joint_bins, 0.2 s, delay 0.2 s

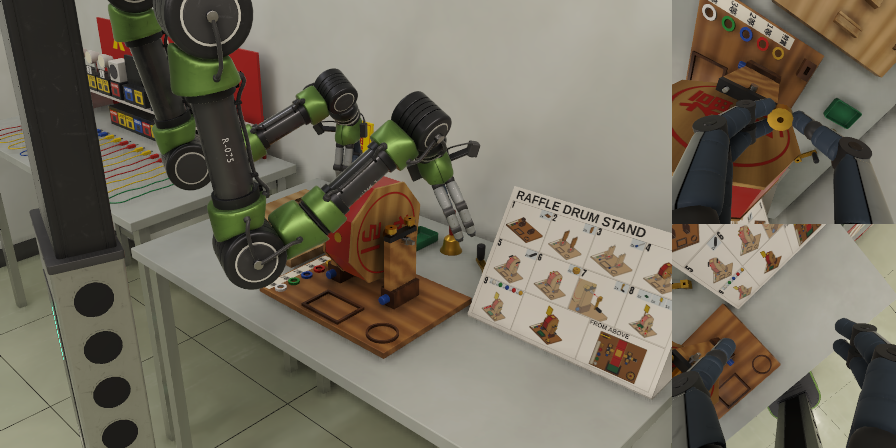R joints 6 0 126 34 -94 108, 516 -217 323, 34 -13 -93, -34 -94 1, 101, tips 0 -60 145, 12 58 147, -12 58 147. L joints -7 4 111 -29 -86 -137, 525 219 252, 1 1 -100, 76 66 1, 15, tips 0 15 145, 12 -17 146, -12 -17 146. Torso joints 795. Base. Camera -217 -1250 905, 39 82 -43, 90 -44 -3

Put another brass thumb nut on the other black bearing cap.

128 128 128 128 128 128 206 128 128 128 128 128 128 128 128 128 128 127 125 129 131 129 0 128 128 128 128 128 128 128 128 128 128 128 128 128
